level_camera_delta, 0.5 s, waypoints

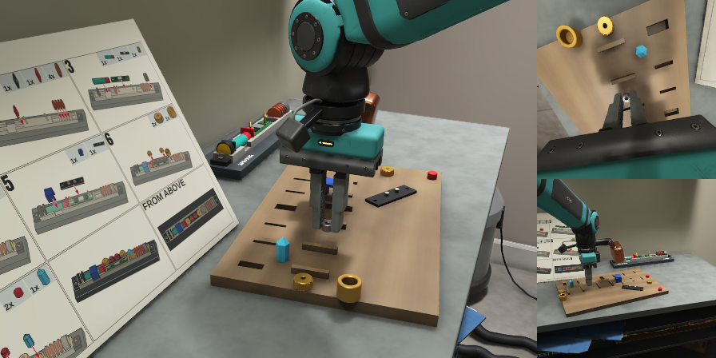R 75 311 590, 1 100 0, -93 0 38, 13. Camera 358, 0 40 92, 100 -1 0

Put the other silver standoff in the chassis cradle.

R478444607500500500495
